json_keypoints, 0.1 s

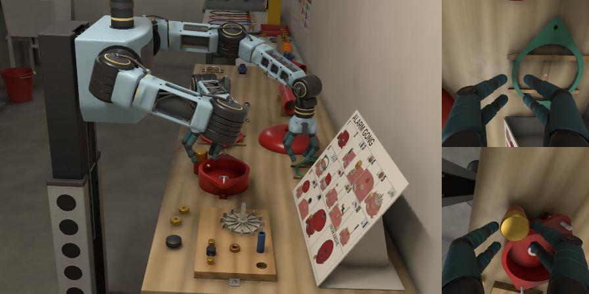R 276 25 69, 0 0 -100, 94 35 0, 48, tips 18 -32 131, 19 32 131, -19 32 131, -19 -32 131. L 575 64 63, 0 0 -100, 100 1 0, 24, tips 19 20 131, 19 -20 131, -19 -20 131, -19 20 131. Base. Camera 335 -1371 733, 0 91 -41, 100 2 4
{"right": {"points": [275.9, 25.3, 189.0, 244.1, 13.3, 68.9, 308.1, 37.2, 69.0], "thumb": [18.3, -32.2, 131.2], "index": [18.6, 32.3, 131.3], "middle": [-18.6, 32.0, 131.0], "ring": [-18.6, -32.1, 131.0]}, "left": {"points": [574.9, 64.3, 182.7, 597.0, 64.2, 62.8, 553.5, 63.8, 62.6], "thumb": [18.6, 19.9, 130.6], "index": [18.6, -19.9, 130.5], "middle": [-18.6, -19.9, 130.5], "ring": [-18.6, 20.4, 130.9]}, "base": [0.0, 0.0, 0.000]}

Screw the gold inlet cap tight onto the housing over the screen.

{"right": {"points": [285.5, 33.0, 189.6, 268.5, 3.8, 69.6, 302.4, 62.4, 69.6], "thumb": [18.3, -32.6, 131.2], "middle": [-18.6, 32.2, 130.9], "ring": [-18.6, -32.2, 130.9]}, "left": {"points": [574.9, 64.3, 182.8, 597.1, 64.5, 62.8, 553.4, 64.1, 62.7], "thumb": [18.6, 20.2, 130.3], "index": [18.6, -19.8, 130.6], "middle": [-18.6, -19.8, 130.6], "ring": [-18.6, 19.6, 130.6]}, "base": [-0.2, -0.2, 0.000]}
